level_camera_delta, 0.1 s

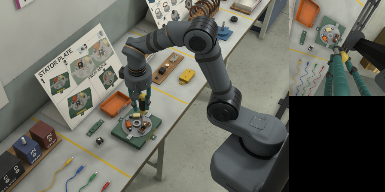R -7 1068 939, 6 100 5, 80 -8 59, 37. Base. Camera 1274, 0 73 68, 100 -1 0

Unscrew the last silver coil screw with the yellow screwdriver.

R499502498500444500484 B500500500
